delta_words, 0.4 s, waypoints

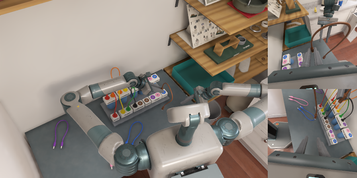R 368 1342 935, -58 81 6, -13 -16 98, 40. L 208 1231 979, 74 63 24, 31 0 -95, 13. Base. Camera 1559, 3 78 62, 100 -3 0

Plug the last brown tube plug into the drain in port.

R left 80 up 36 near 14 tipaway 1 tipright 2 L right 0 close 13 B500500500
